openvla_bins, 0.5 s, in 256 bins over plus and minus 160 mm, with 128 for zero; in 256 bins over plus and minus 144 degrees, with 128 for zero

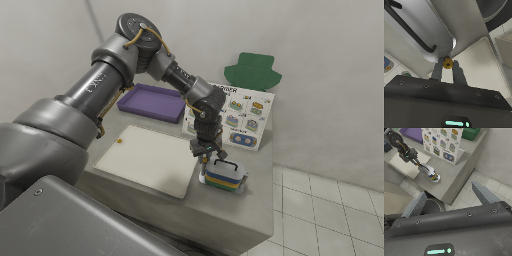R 447 99 298, -30 2 95, 90 -31 30, 110. L 50 127 669, 0 69 73, -93 26 -25, 23. Base. Camera 711, 0 -69 -73

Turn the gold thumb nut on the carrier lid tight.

128 128 128 128 128 128 255 128 128 127 128 143 144 44 128 128 128
